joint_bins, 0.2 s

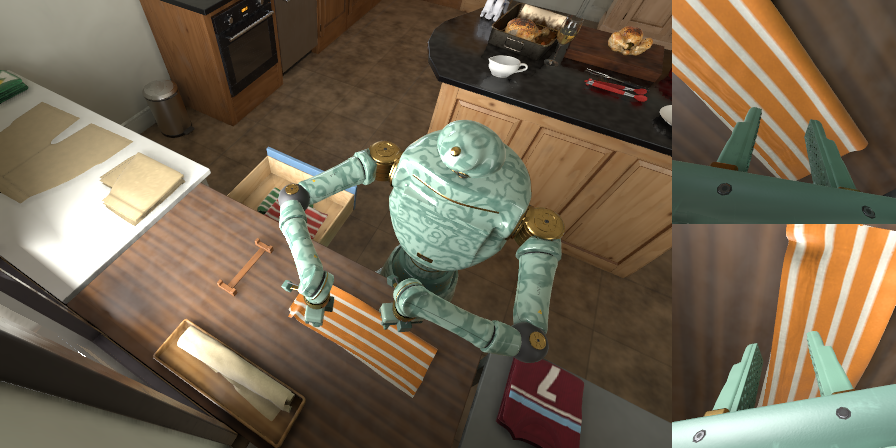R joints 98 34 -85 87 -131 114 81, 562 -178 927, 0 0 -100, -91 -42 0, 42. L joints 91 19 -78 102 -138 119 -101, 461 24 918, 0 -6 -100, -61 79 -5, 42. Torso joints 253. Base. Camera 862 57 1920, -50 -30 -81, -54 84 2

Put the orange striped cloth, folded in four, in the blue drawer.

130 124 124 127 132 125 105 98 129 121 123 128 129 125 120 97 128 128 128 128
